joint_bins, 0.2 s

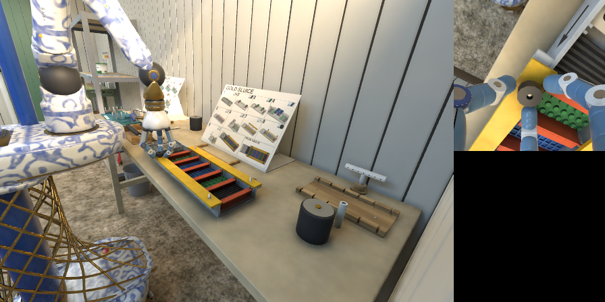R joints 90 27 46 135 -39 31 -16, 271 -242 64, 1 0 -100, 100 5 1, 33, tips 0 -24 146, 21 12 146, -21 12 147. Torso joints 579. Base. Camera 27 -889 348, 60 71 -38, 77 -63 4

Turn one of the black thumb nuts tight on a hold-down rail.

142 135 144 129 111 133 60 58 128 128 128 128 128 128 128 128 128 128 128 128 128
